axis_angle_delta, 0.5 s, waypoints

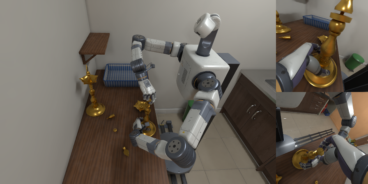R 352 107 1099, 0 -1 -100, -56 83 -1, 27, tips 16 26 124, 24 69 125, 6 68 125, -10 40 61, -21 40 55. L 353 109 851, -63 -43 -64, -50 86 -9, 77, tips 15 0 125, 24 -93 125, 7 -93 125, -10 -40 66, -21 -39 60. Base. Camera 476 770 1721, -6 -76 -64, -100 5 4

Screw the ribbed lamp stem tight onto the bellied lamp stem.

right position: 0.1 -0.1 0.0; rotation: 0.01 0.00 -1.00 44.4; gripper: 1.2; thumb: 0.1 1.3 -0.3; index: -0.1 -0.6 -0.1; middle: 0.0 -0.7 -0.2; ring: 0.0 0.1 -0.4; little: 0.0 0.1 -0.3
left position: 0.0 0.0 0.0; gripper: 7.8; thumb: 0.0 0.0 0.0; index: 0.0 -0.1 0.0; middle: 0.0 0.0 0.0; ring: 0.0 0.0 -0.1; little: 0.0 0.0 0.0
base: 0.0 0.0 0.0
